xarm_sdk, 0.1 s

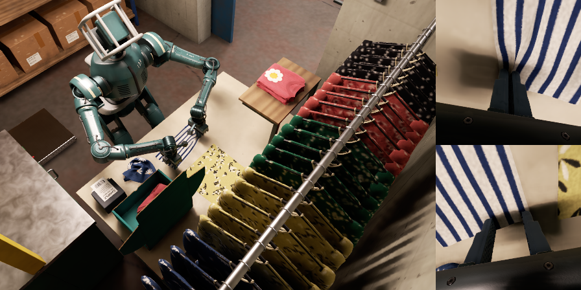R 483 -108 21, -3 0 -100, 100 1 -3, 37. L 454 123 14, 0 0 -100, -100 -1 0, 3. Base. Camera 1176 -590 1501, -34 42 -84, 75 66 3
right.set_servo_cartesian([483.1, -108.1, 20.5, -178.3, 0.0, 90.3])
right.set_gripper_position(284)
left.set_servo_cartesian([454.0, 122.9, 13.8, -179.8, 0.2, -89.4])
left.set_gripper_position(21)
base.move(0.0, 0.0, 0.0)

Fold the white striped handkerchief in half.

right.set_servo_cartesian([485.1, -108.1, 19.5, -178.4, 0.0, 90.3])
left.set_servo_cartesian([453.3, 123.8, 9.9, -180.1, 0.3, -89.4])
left.set_gripper_position(45)
base.move(0.0, -0.2, 0.0)
